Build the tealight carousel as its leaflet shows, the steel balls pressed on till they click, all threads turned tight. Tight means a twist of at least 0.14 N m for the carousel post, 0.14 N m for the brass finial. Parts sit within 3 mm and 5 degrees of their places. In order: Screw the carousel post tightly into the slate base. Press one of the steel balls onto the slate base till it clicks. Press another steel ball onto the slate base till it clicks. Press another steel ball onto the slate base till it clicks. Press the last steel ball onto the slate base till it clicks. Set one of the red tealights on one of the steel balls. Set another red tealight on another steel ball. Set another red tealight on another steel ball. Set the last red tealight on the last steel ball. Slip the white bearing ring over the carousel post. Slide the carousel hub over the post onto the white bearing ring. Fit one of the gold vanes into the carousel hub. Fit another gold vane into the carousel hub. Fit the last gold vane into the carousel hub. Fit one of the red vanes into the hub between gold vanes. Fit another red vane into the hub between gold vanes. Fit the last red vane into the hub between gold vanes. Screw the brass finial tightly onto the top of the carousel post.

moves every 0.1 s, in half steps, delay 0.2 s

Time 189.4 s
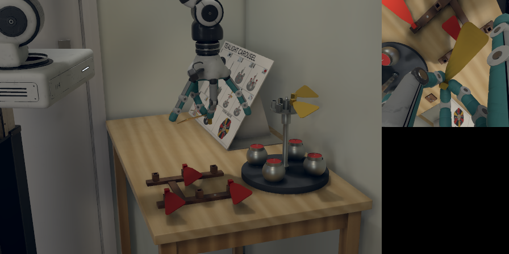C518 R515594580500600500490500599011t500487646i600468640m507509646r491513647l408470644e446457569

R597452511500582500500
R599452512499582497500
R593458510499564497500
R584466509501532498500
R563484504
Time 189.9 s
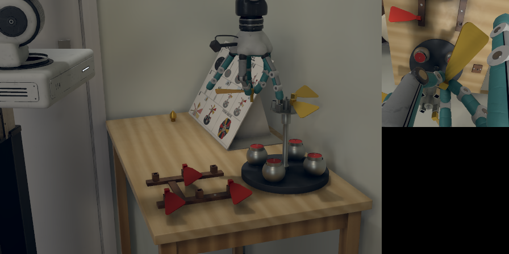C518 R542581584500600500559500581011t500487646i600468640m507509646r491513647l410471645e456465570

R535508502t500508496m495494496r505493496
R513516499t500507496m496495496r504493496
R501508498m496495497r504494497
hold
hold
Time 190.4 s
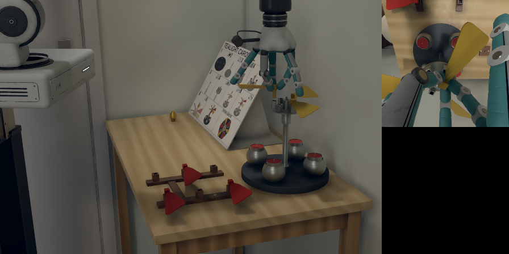C518 R551582585500600500562500579011t500487646i600468640m507509646r491513647l410471645e462471571

hold
R497502498500498500500
R497506498500496500500
R497508498
R497508498
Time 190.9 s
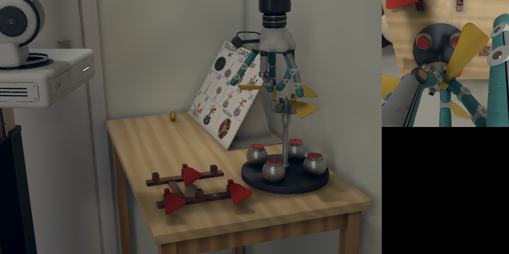C518 R551583585500600500560500580011t500487646i600468640m507509646r490513647l410471645e462471571

R497508498
R498508499
R498510499
R498512499
R497512498
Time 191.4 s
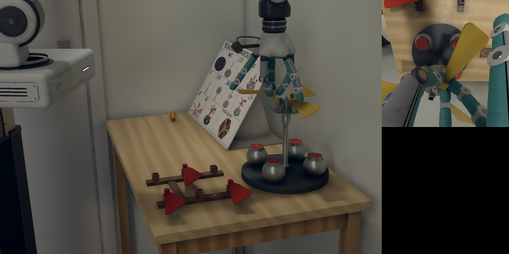C518 R551586585500600500560500580011t500487646i600468640m507509646r490513647l410471645e463472571

R497512501500502500500
R497508501500504500500
R498504499500504500500
hold
Rm496494496r504493496
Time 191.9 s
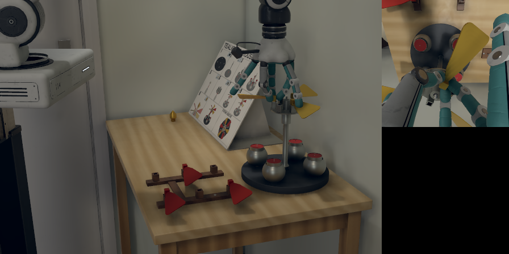C518 R551589585500600500562500578011t500487646i600468640m507509646r490513647l410471645e464473571

Rt500508496m496493495r505492495
Rt500509495m495492494r506491494
Rt500507496m496494496r504493496
R497500498500502500500t500503499m499498499r501498499
R497500498500504500500t500500499m500501501r500501501
R498498499500506500500t500500499m500501500r499501500
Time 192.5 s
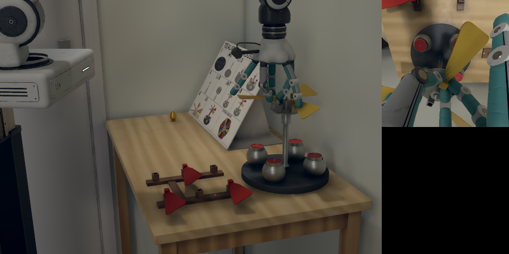C518 R551589585500600500562500578011t500486646i600468640m507509646r491513646l410471645e465473571

R498498499500506500500t500499500m500501500r499501500
R498498499502506501500t500499500m501501500r499501500
R497496498502506501500t500497500m502503500r498503500
R497480498t500494500i504499497m504506500r497504500l492497496
R496462495501498498500t500495500i506498495r498502500l485495491
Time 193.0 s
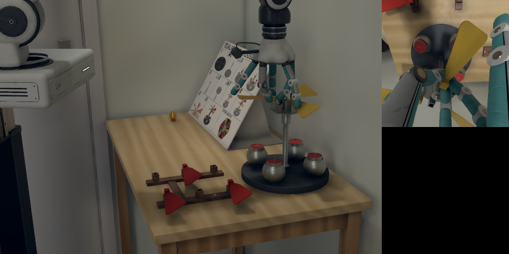C518 R551589585500600500566500575015t500484647i600468640m508511647r490515647l410471645e465473571

R491458482501484498500t500497500i506498495l484495490
R480468465500468500500i508497494r500499500l486495490
R461484447500444500500i508497493l490497492
R440502435500424500500
R429516434500414500500i503499497l496499497
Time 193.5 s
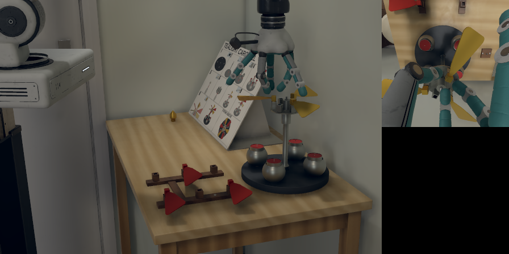C518 R548581580500600500553500585025t500479646i608465633m512516646r487517647l393465634e459467568

R425526439500412500500i504499497
R425536444498410499500
R431546445498410499500i502499498
R443560449499412502500
R458574452499412502500
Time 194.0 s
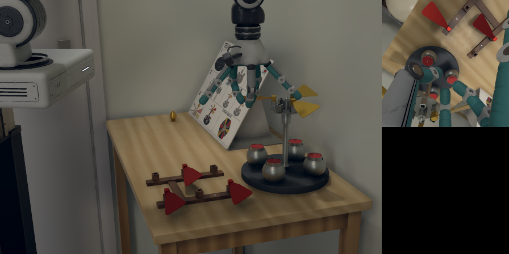C518 R529588564501600500475500597025t500479646i612464630m512516647r488516647l387463629e450460561

R476586461500412500500
R489592473500412500500
R494594484496412499500
R497590491493420500500
R498572496494448501500
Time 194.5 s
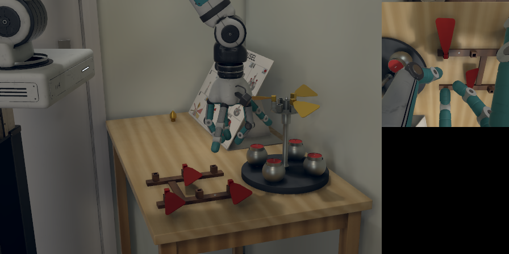C518 R522611554499600500412499547025t500479646i613463629m512516647r488516647l387463629e461469557

R498550499496480499500
R498524499498496499500
hold
hold
hold
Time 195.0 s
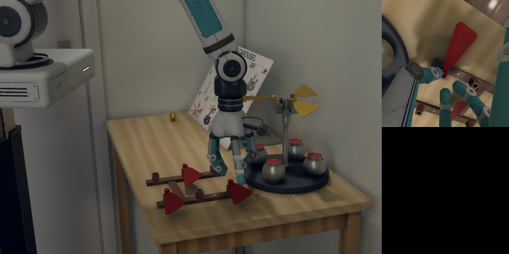C518 R522625553499600496401500516025t500479646i613463629m512516647r488516647l387463629e468476558

R497516498501500498500
R497534498
R497536498
R498526499
R498512499
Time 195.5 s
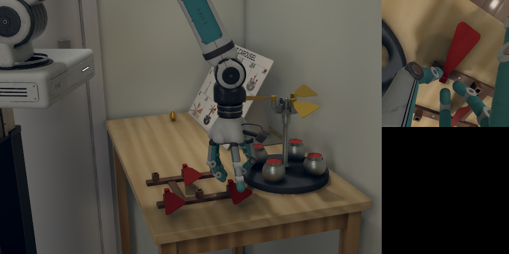C518 R522630553500600496401500517025t500479646i613463629m512516647r488516647l387463629e470479558

hold
hold
Rt500501500m499499500r502498500
Rt500504500m497496500r504496500
Rr504496500
Rt500505500m497496500r504495499
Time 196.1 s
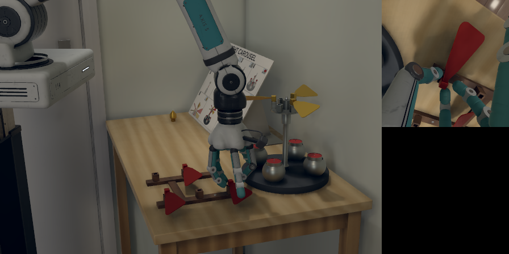C518 R522633553500600496401501517022t500480646i613463629m511515647r489515647l387463629e472481557

Rt500505500m497496500r501499499
Rt500505500m497496500
Rt500499500m497495500
R497500498m497495499r500499499
Rt500504498m499498498r502496498
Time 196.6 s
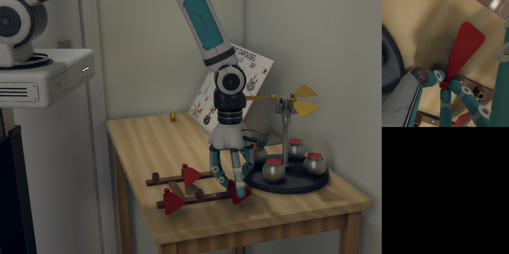C518 R522633553500600496401501517014t500485647i613463629m507510647r490515647l387463629e472481557

Rt500510496i498501502m498497497r504494497l502501502
R499496497t500511495i494503506m497496496r505494496l506502506
R499484497i493503506r505494496l507502506
R498470499i493502506m496494496r505493496l508502506
R498460499t500509495i494502505m496493495r505492495l506502505
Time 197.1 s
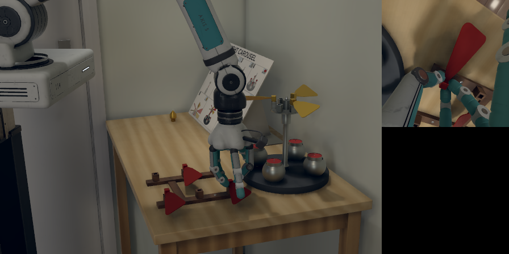C518 R522632553500600496401500517011t500487646i608465634m506510647r491514647l393465634e471481557

R498452499500502500500t500507496i494502505m496494496r504493496l504501503
R497440498504516501500r504493497
R497428501507534500500
R499414502506554499500t500508496m497495497
R505404503503568499500
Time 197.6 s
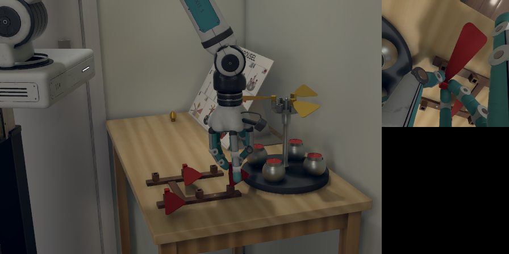C518 R522618553500600499404500529011t500487646i601467639m506509646r491513647l400467640e463471557

R510400507502576501500t500509495m496493496r505492495
R519402511500576500500t500510494m495492495
R534408518500574500500t500511494r506491494
R545418526502568501500
R558434535501544503500
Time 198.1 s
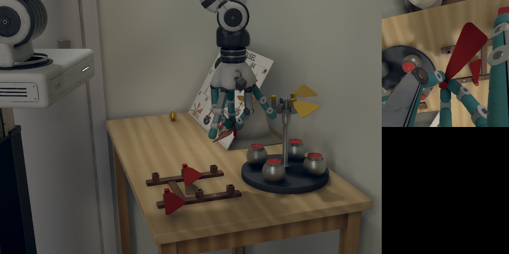C518 R527592556501600500444501583011t500487646i600468640m506509646r491513647l400467640e451460559

R571450541r505491495
R577468550
R575480556t500508496m497495497r503494497
R564486556r504493496
R551492549r504494496
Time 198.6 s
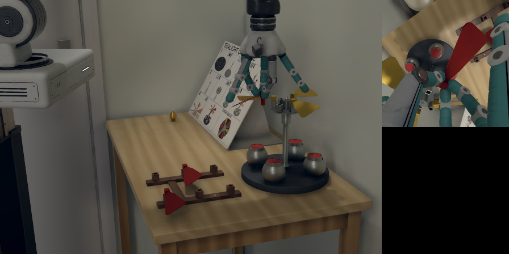C518 R544580567499600500461500592011t500487646i600468640m506509646r491513647l400467640e455464563

R530504530
R511516515
R501514503
R498504499501500498500
hold
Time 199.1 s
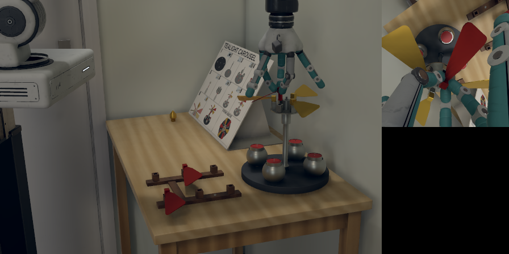C518 R554582577499600500461500592011t500487647i600468640m506509646r491513646l400467640e464472567

hold
R497502498501496498500
R497506498501494498500
R497508498500496500500
R497508498
